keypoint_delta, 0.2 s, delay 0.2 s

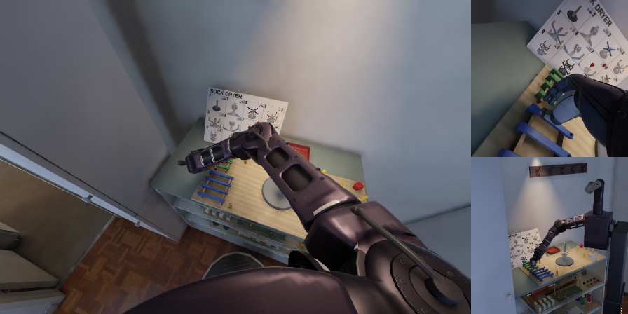R -118 628 405, 0 100 0, 33 0 94, 13, tips 13 28 103, 19 53 105, 5 54 104, -8 33 54, -18 32 49. Base. Camera 711, 0 80 60, 100 0 0

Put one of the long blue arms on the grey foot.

R501504501497500494501500508t499495501i501503501m500503501r500500501l500500502 B500500500
